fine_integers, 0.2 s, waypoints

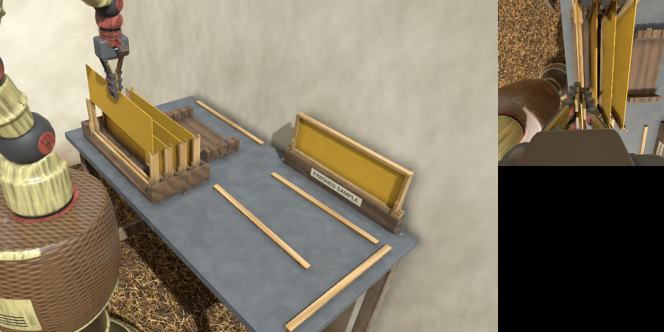R 428 -33 293, 2 3 -100, 80 -60 0, 2. Base. Camera -699 -638 895, 81 11 -58, 19 -98 8
42759,-3302,29288,-27975,-13936,-469,154,0,0,0

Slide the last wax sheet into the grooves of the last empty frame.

42720,-3106,28688,-27983,-13941,-475,0,-11,0,2
